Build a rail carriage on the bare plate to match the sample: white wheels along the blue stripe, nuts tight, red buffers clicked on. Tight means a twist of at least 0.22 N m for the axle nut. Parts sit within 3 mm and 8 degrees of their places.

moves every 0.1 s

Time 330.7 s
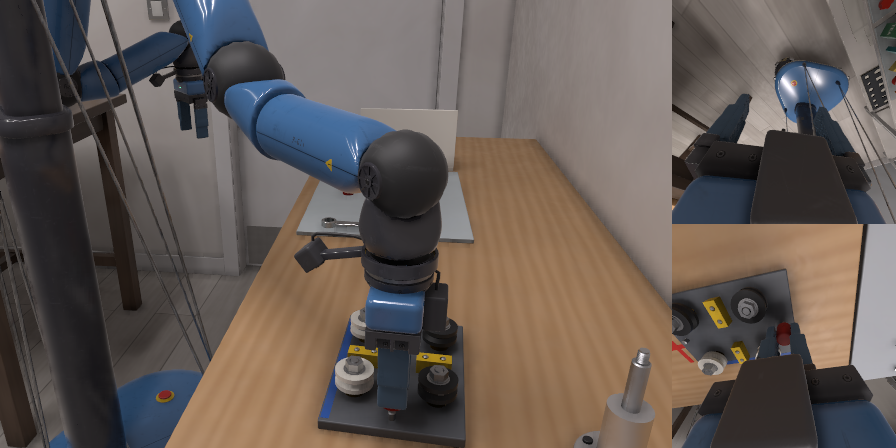C522 R516593372500600500482500402020e472525439 L410584613500600500559500419094e356544558

hold
hold
hold
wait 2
R500502500
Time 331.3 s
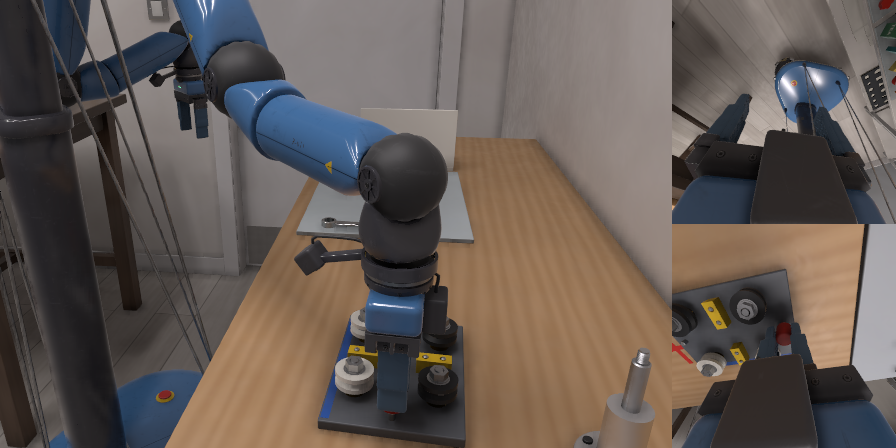C522 R516593372500600500482500402022e472524439 L410584613500600500559500419094e356544558

R500504500
R500503500
R500502500
R500503500
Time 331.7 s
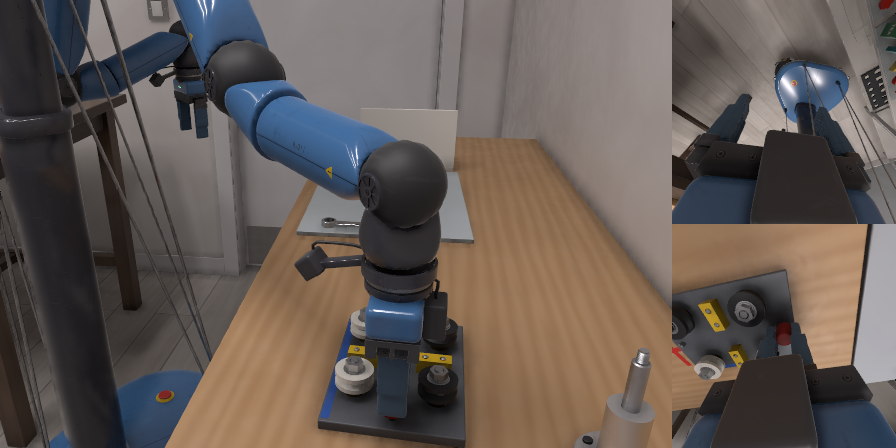C522 R516595372500600500482500402022e472524438 L410584613500600500559500419094e356544558

R500503501
R500503501
R500503500
hold
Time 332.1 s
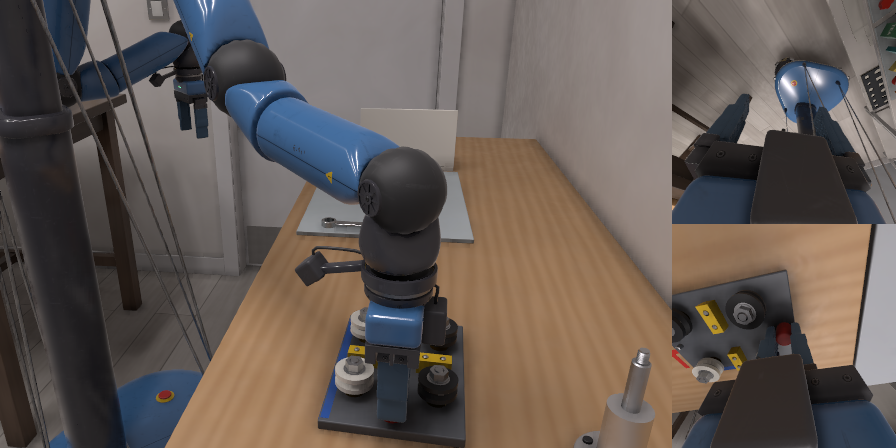C522 R516596372500600500482500402022e472524438 L410584613500600500559500419094e356544558

hold
hold
R499503500
R499506500
R500506500
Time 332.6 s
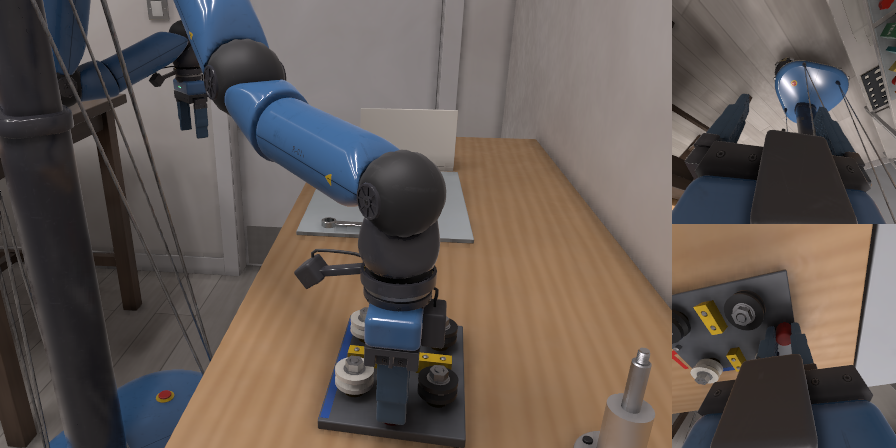C522 R516597372500600500482500402022e473524438 L410584614500600500559500419094e356544558

R500508501
R500510501
R500511501
R500511500
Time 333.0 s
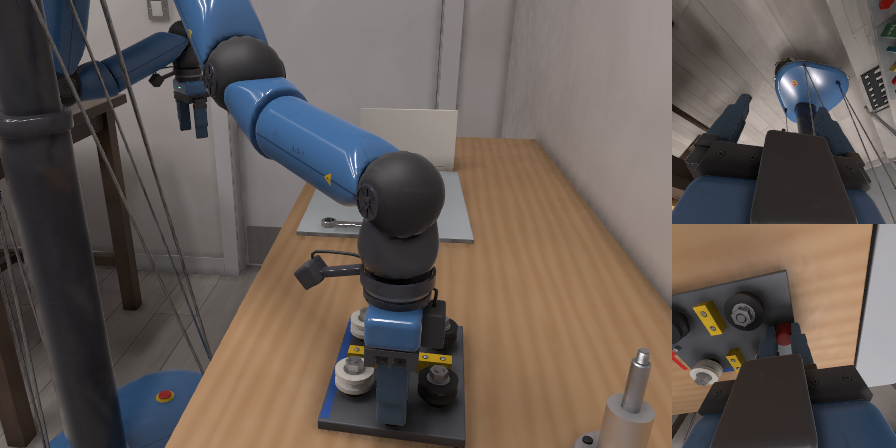C522 R516597372500600500482500402022e473523437 L409584614500600500559500419094e356544558

R500510500
R500507500
R500503501
R500499501
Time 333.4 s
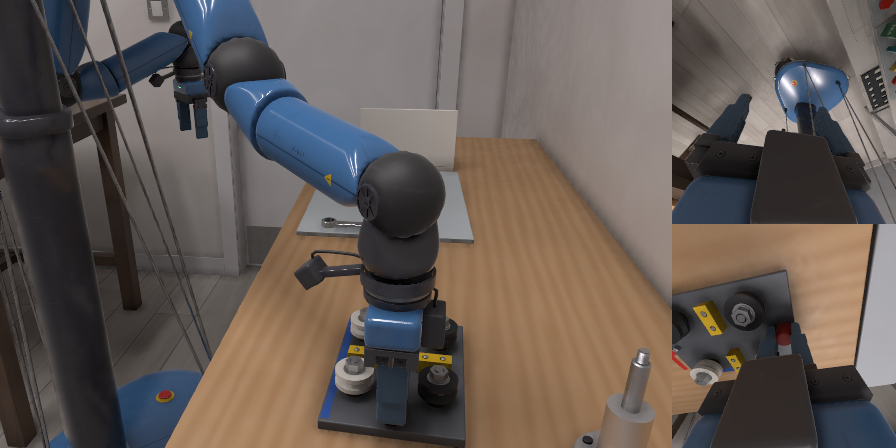C522 R516597372500600500482500402022e473524438 L410584614500600500559500419094e356544558

R500496500
hold
R500496500
hold
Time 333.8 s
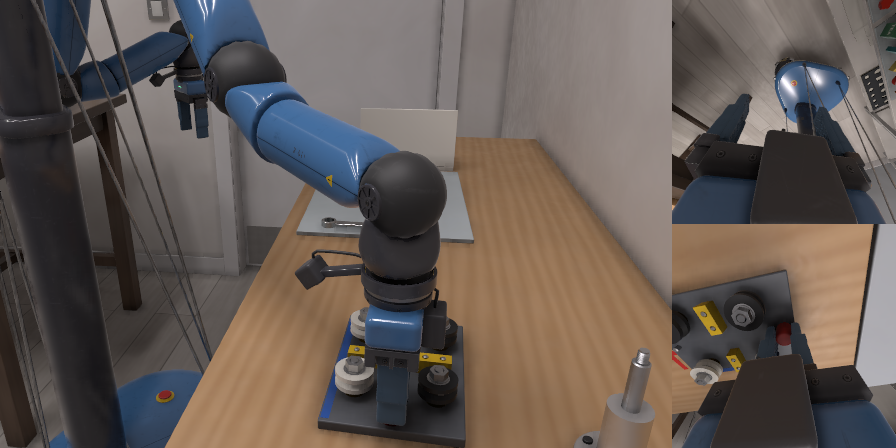C522 R516597372500600500482500402022e472524438 L410584613500600500559500419094e356544558

hold
R500498500
R500499500500500500513
R500500500
hold
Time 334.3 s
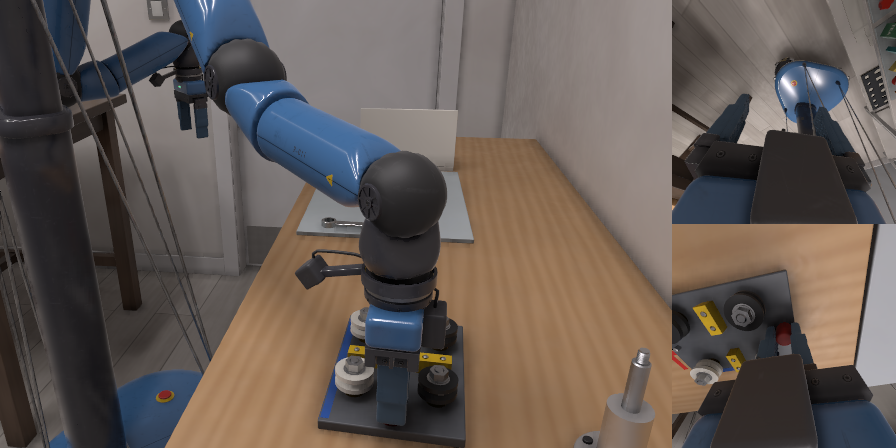C522 R516597372500600500482500402022e473524438 L410584614500600500559500419094e356544558

hold
hold
hold
hold
hold
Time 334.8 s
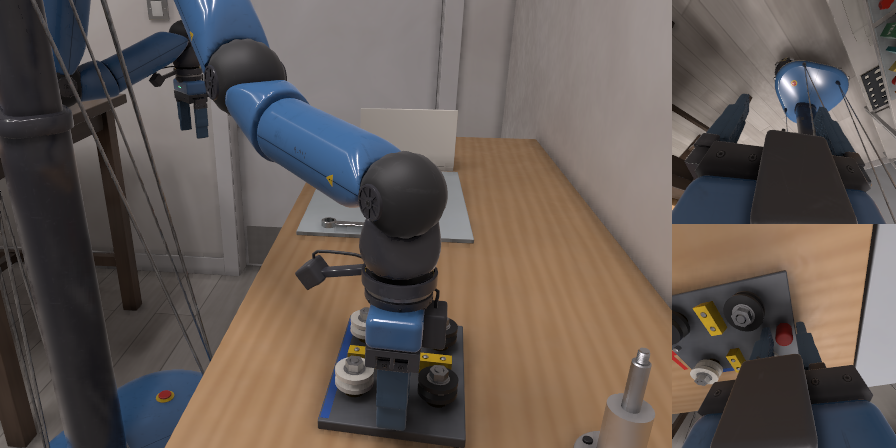C522 R516597372500600500482500402035e473524438 L410584613500600500559500419094e356544558

R500495501
R500489501
R500481500
R500476502
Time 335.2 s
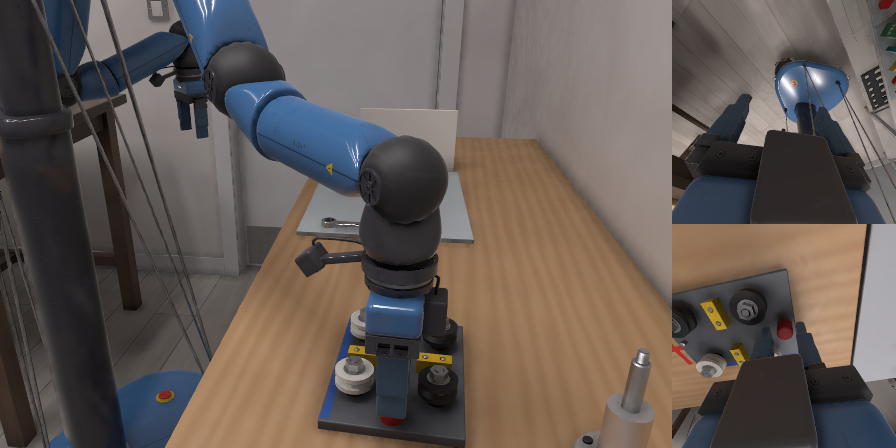C522 R516592372500600500482500402035e472525439 L410584613500600500559500419094e356544558

R499479516
R498485534
R498492551
R497497562
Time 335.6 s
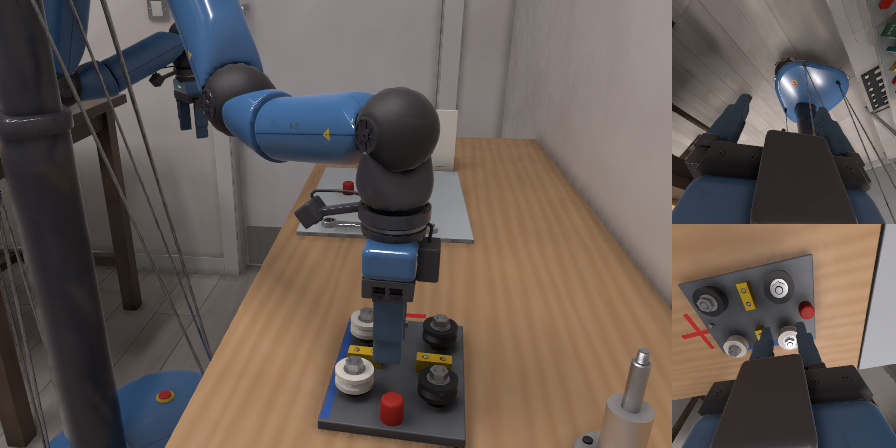C522 R515585386500600500482500402035e468534450 L410584613500600500559500419094e356544558

R497500567
R497501568
R497501567
R497501567
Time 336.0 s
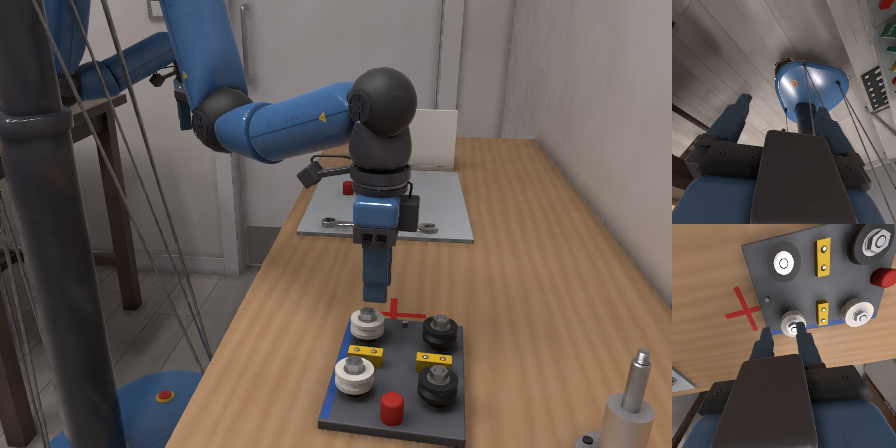C522 R514585412500600499482499402035e458544471 L410584614500600500559500419094e356544558

R497501568
R497501568
R496501568
R496501567
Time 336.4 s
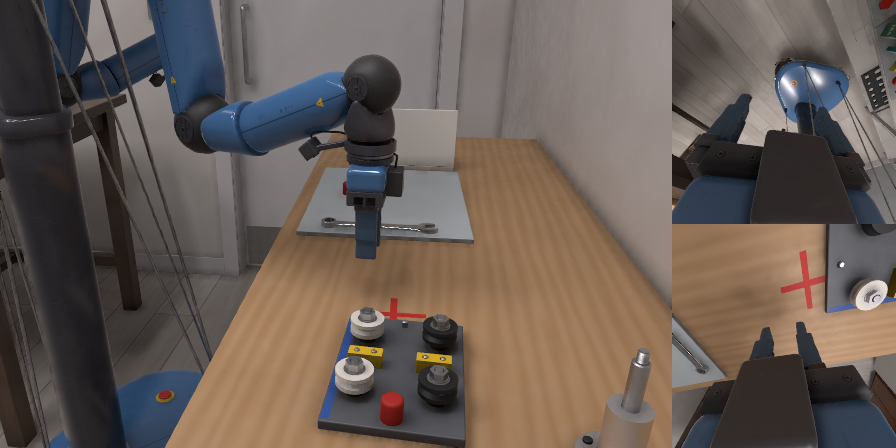C522 R512585445500600499482499402035e446548486 L410584613500600500559500419094e356544558

R497501567
R497501567
R497501568
R497501568
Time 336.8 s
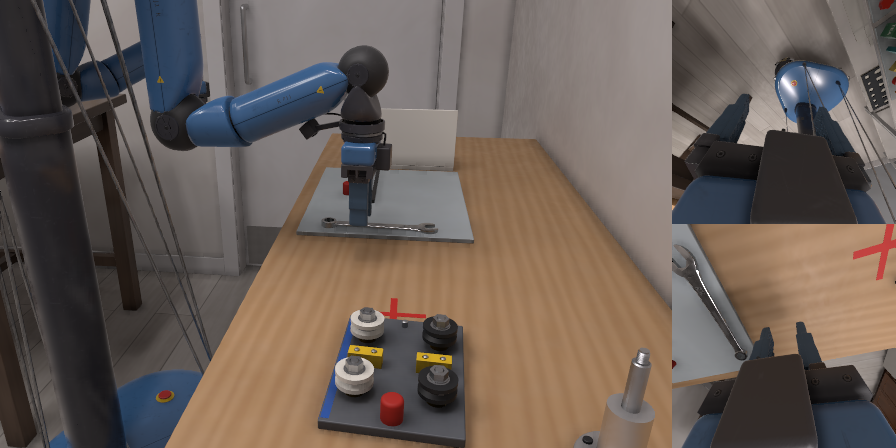C522 R511585472500600499482499402035e435549491 L410584613500600500559500419094e356544558

R497500567
R497500567
R497501567
R497501568
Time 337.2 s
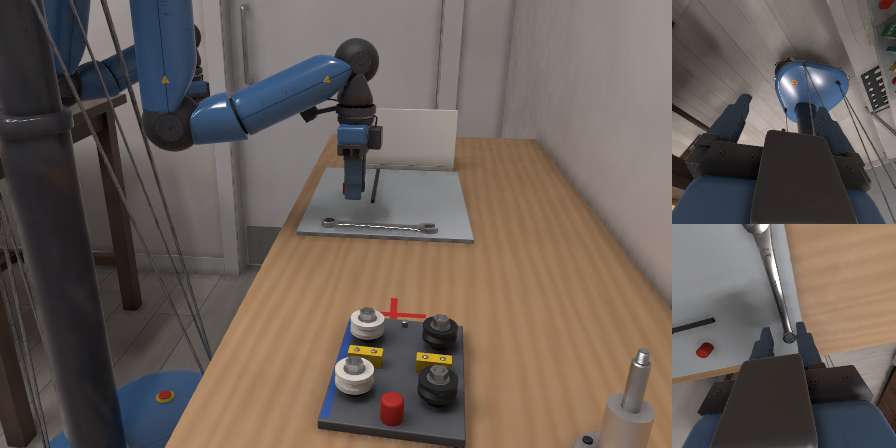C522 R509585505500600499482499402035e434549489 L410584613500600500559500419094e356544558

R497501568
R498501567
R498504564
R497507557
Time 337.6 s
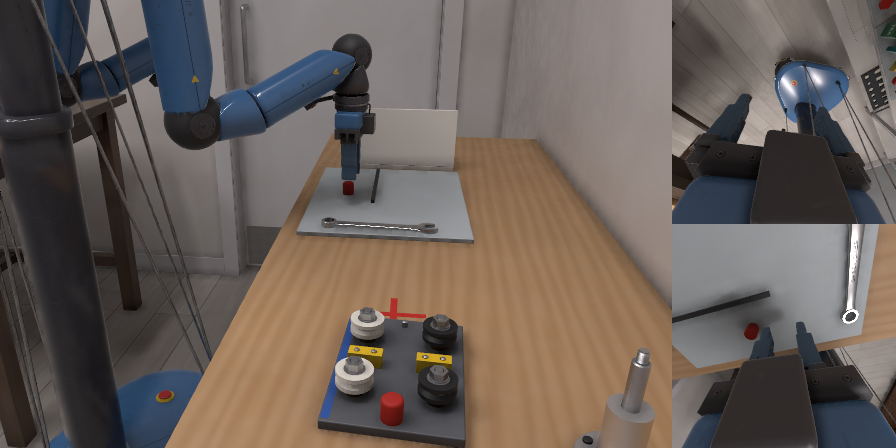C522 R508586534500600499482499402035e443549493 L410584613500600500559500419094e356544558

R498512541
R499515526
R499512513
R500508505
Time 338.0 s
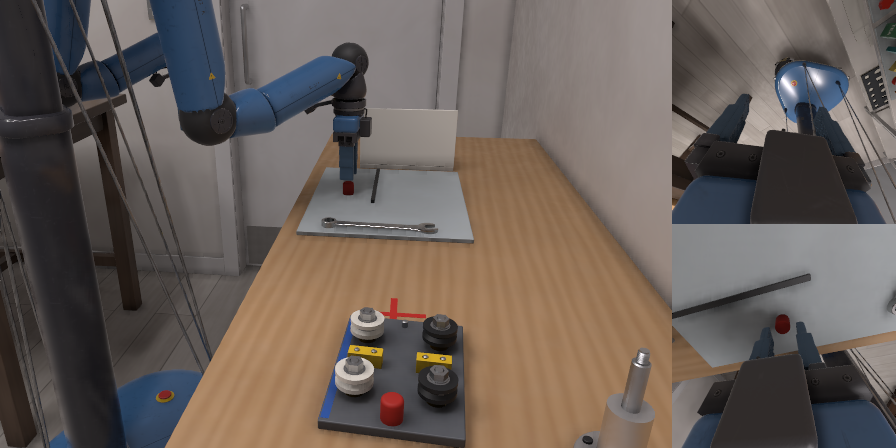C522 R507591547500600499482499402035e446548497 L410584614500600500559500419094e356544558

hold
hold
hold
hold
hold
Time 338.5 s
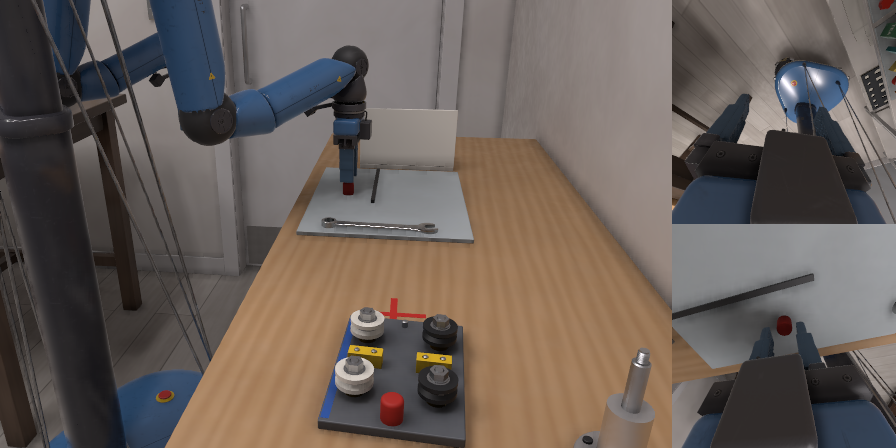C522 R507592547500600500482500402035e446548497 L410584614500600500559500419094e356544558

R500506500
R500511500
R500513500
R500512500
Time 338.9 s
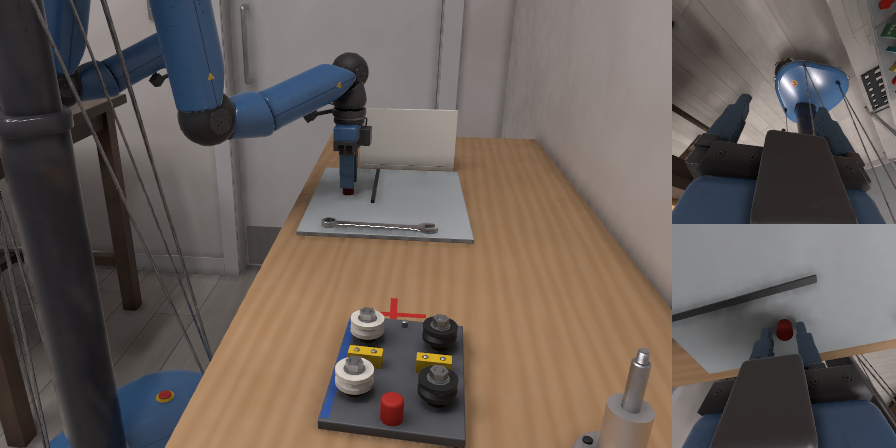C522 R507596547500600500482500402035e446548497 L410584613500600500559500419094e356544558

R500507500
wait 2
R500499500500500500465
hold
R500500500
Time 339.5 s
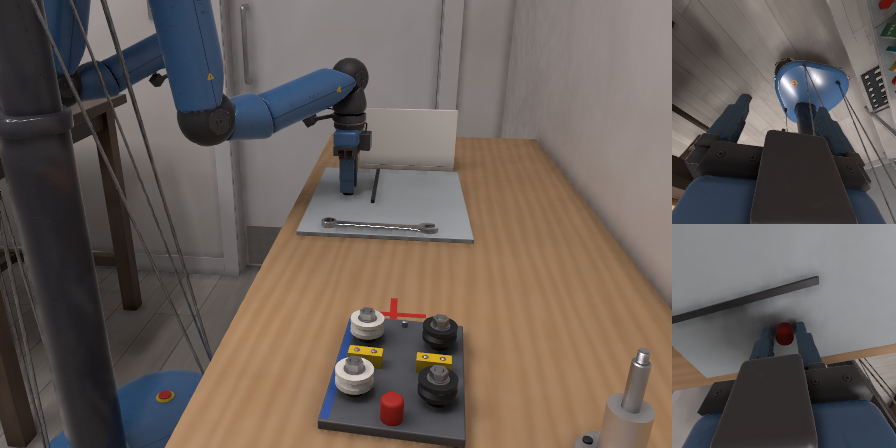C522 R507598547500600500482500402035e446548497 L410584613500600500559500419094e356544558

hold
hold
hold
hold
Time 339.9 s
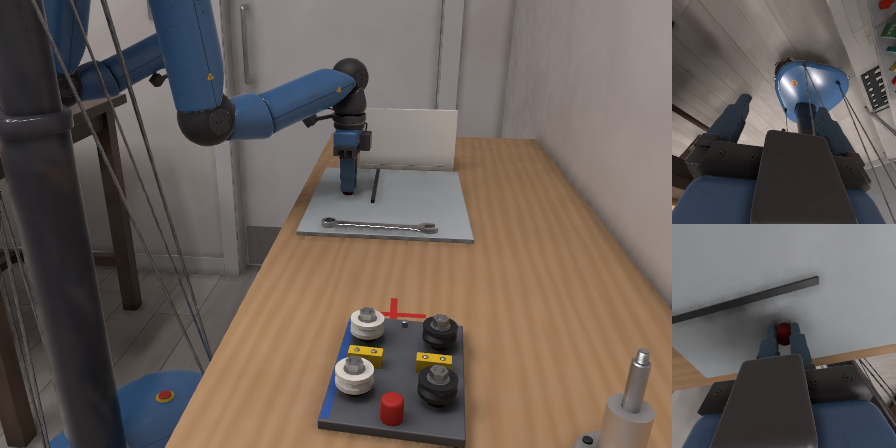C522 R507598547500600500482500402020e446548497 L410584613500600500559500419094e356544558

hold
R500486500
R500472498
R501468489
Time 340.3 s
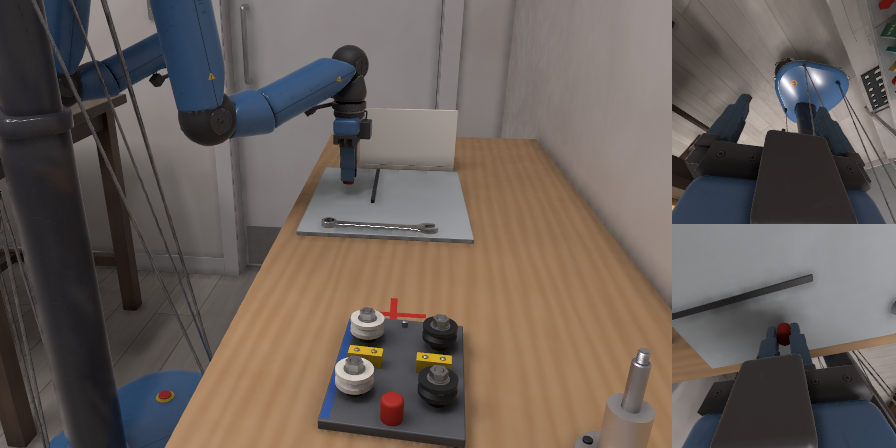C522 R507590546500600500482500402020e446548497 L410584614500600500559500419094e356544558

R503471477
R505481458
R507492443
R507498436
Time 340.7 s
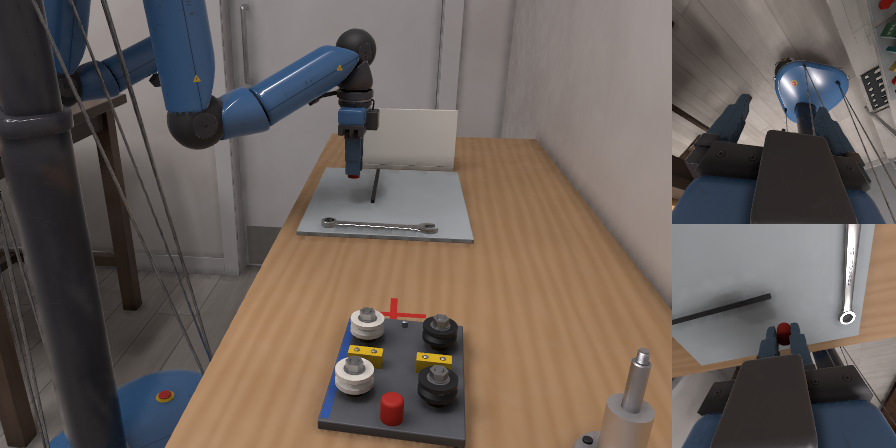C522 R509583530500600501482501402020e443549493 L410584614500600500559500419094e356544558

R507499434
R508500434
R508501434
R508501435
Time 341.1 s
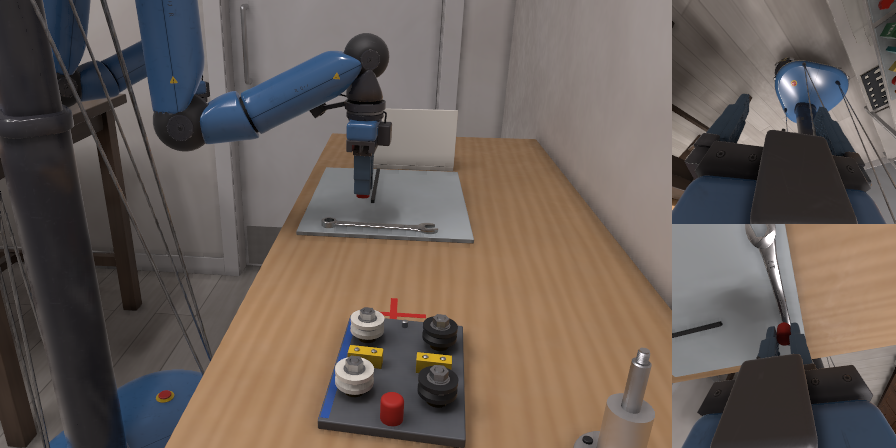C522 R513583501500600501482501402020e438549490 L410584613500600500559500419094e356544558

R508500434
R508500434
R508501434
R508501433
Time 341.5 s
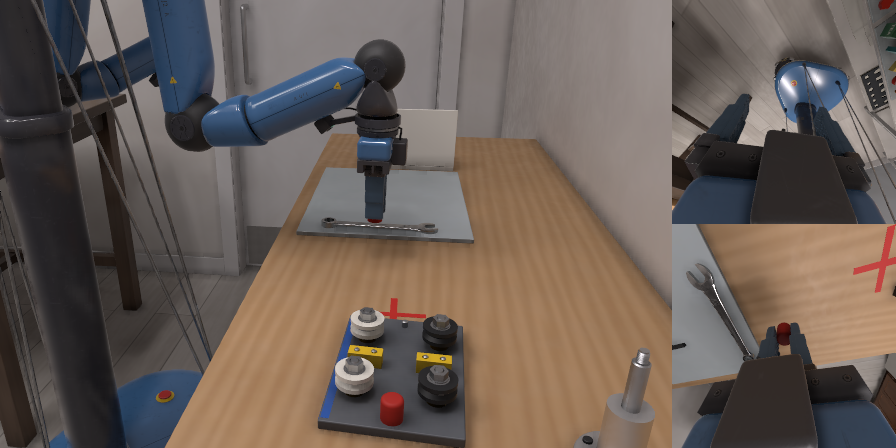C522 R517583472500600501482501402020e443549489 L410584613500600500559500419094e356544558

R508501434
R508500434
R508500434
R508500435
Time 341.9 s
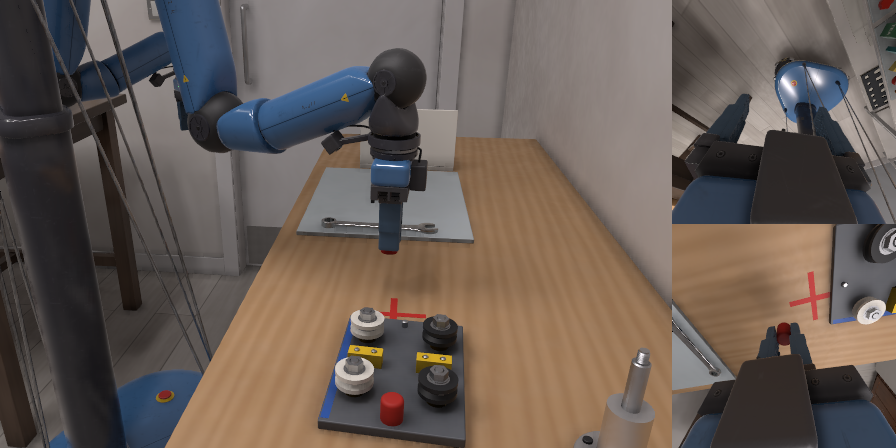C522 R521583439500600501482501402020e454547481 L410584613500600500559500419094e356544558

R507501438
R506504446
R505508457
R504514473
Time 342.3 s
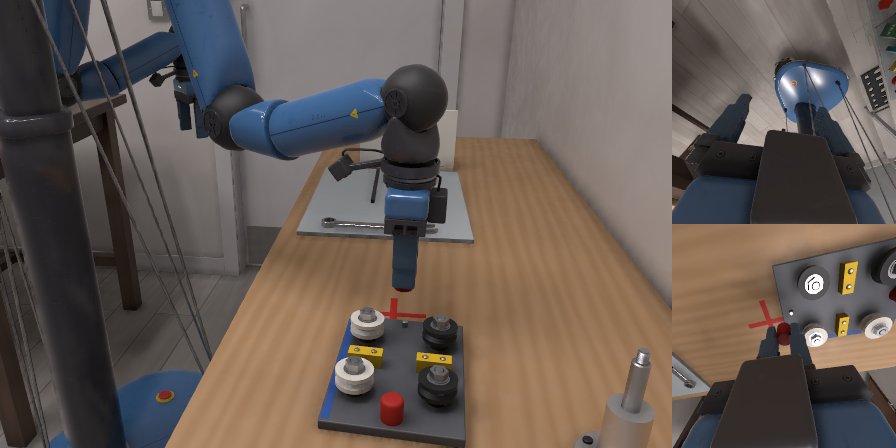C522 R523586418500600501482501402020e463543469 L410584613500600500559500419094e356544558

R502518486
R500517495
R500513499
R500508500
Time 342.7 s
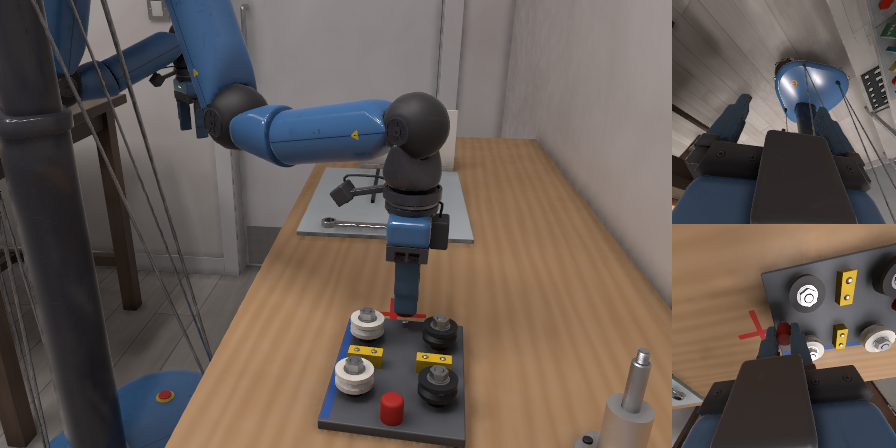C522 R523592416500600500482500402020e464542468 L410584614500600500559500419094e356544558

R500504500
R500502500
hold
hold
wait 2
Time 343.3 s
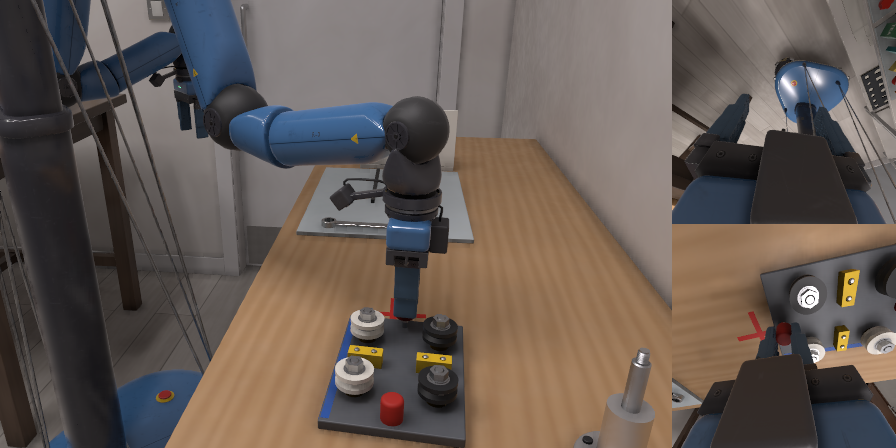C522 R523593416500600500482500402022e464542468 L410584613500600500559500419094e356544558

R500502500
R500503500
R500503500
R500503501
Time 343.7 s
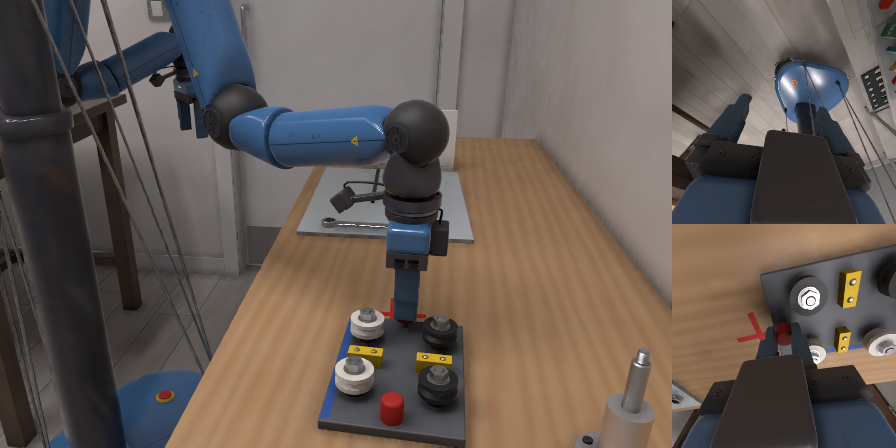C522 R524594416500600500482500402022e464542468 L410584613500600500559500419094e356544558

R500503501
R500503500
R500503499
R500504500
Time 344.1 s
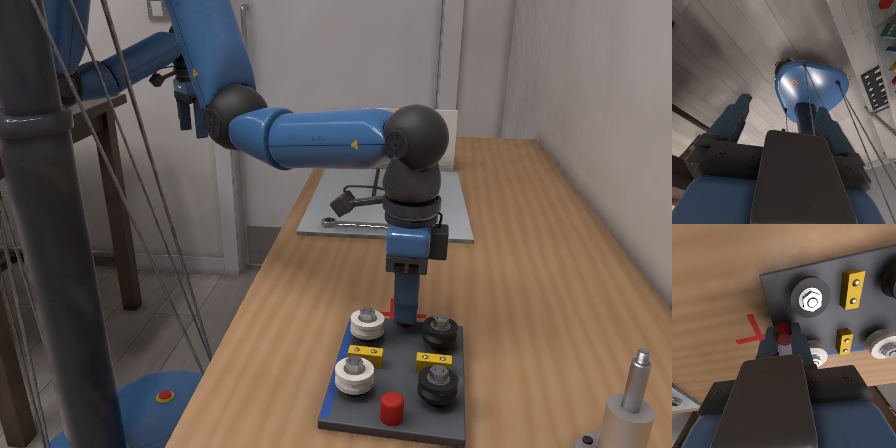C522 R524596416500600500482500402022e464542468 L410584613500600500559500419094e356544558

hold
hold
hold
R500502500
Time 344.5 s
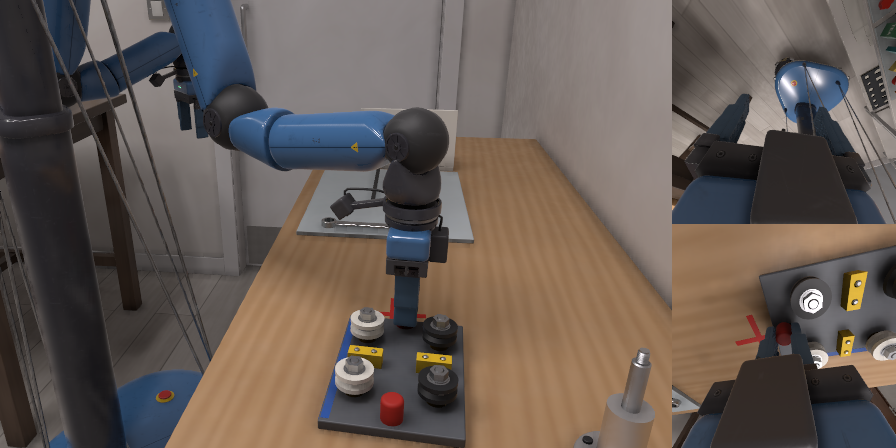C522 R524596416500600500482500402022e464542468 L410584613500600500559500419094e356544558

R500505500
R500506500
R500508500
R500510500
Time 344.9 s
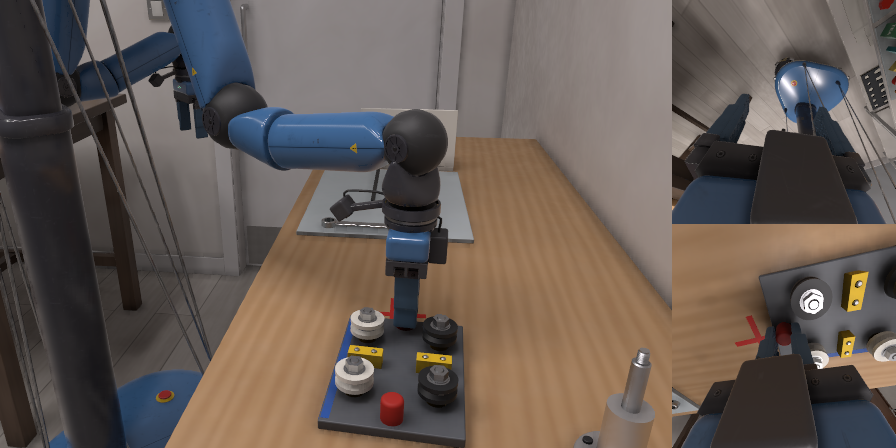C522 R524597416500600500482500402022e464542468 L409584614500600500559500419094e356544558

R500511500
hold
hold
R500507500
R500503500
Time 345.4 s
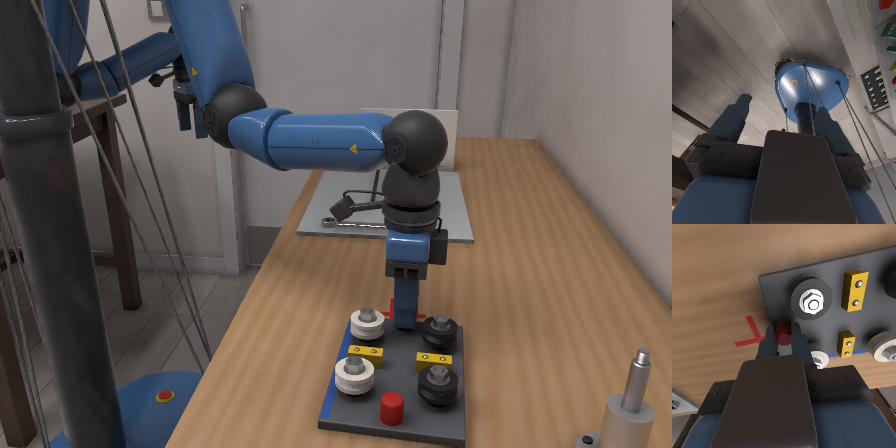C522 R524597416500600500482500402022e464542468 L409584614500600500559500419094e356544558

R500500500
R500497500
R500496500
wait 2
R500498500
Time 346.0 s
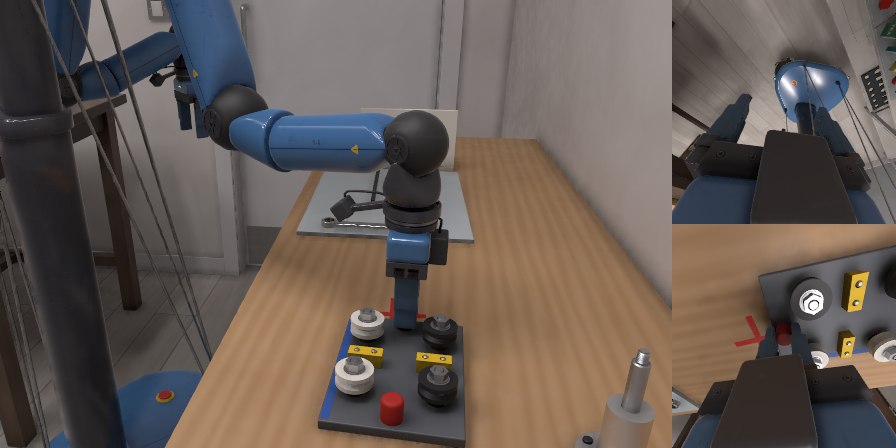C522 R524597416500600500482500402022e463542468 L410584613500600500559500419094e356544558

R500499500500500500513
R500500500
hold
hold
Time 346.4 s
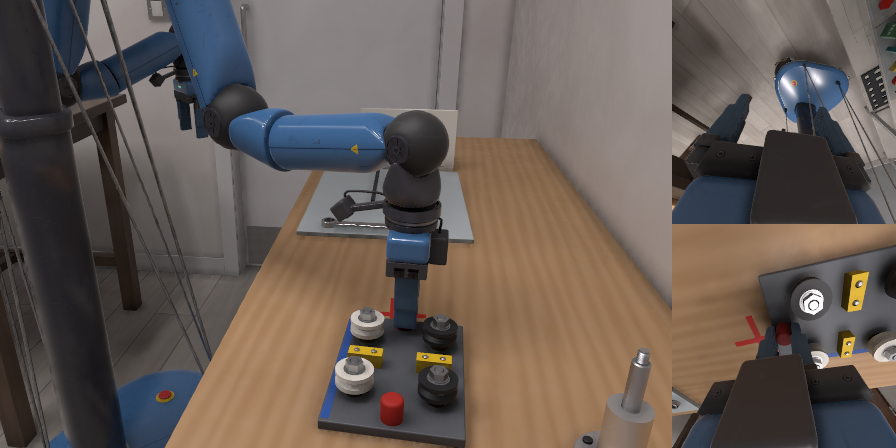C522 R524597416500600500482500402025e464542468 L410584614500600500559500419094e356544558

hold
hold
hold
hold
R500496501
